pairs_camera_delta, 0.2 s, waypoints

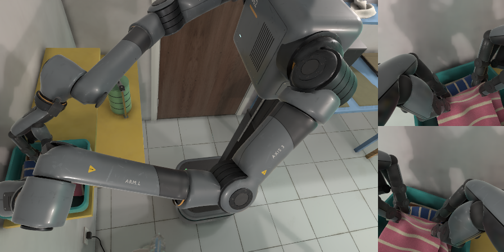R -374 75 579, 2 87 50, -98 11 -16, 0, tips 17 36 124, 24 51 125, 6 48 125, -14 43 56. L -359 138 538, -15 11 98, 98 -11 16, 0, tips 16 -35 124, 24 -50 125, 6 -48 125, -14 -43 56. Base. Camera 1026, 14 -56 -82

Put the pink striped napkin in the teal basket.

R: position x=-2 y=+0 z=+0 rotation rx=+0.0 ry=-0.1 rz=+0.2 thumb thumb_x=+3 thumb_y=+31 thumb_z=-14 index index_x=-1 index_y=-18 index_z=-8 middle middle_x=+0 middle_y=-15 middle_z=-10 ring ring_x=+0 ring_y=-1 ring_z=+1 | L: position x=-2 y=+0 z=+0 rotation rx=+0.0 ry=-0.1 rz=+0.0 thumb thumb_x=+5 thumb_y=-32 thumb_z=-15 index index_x=-2 index_y=+18 index_z=-8 middle middle_x=+0 middle_y=+14 middle_z=-9 ring ring_x=+0 ring_y=+0 ring_z=+0 | base forward=+0 left=+0 turn_left=+0.0
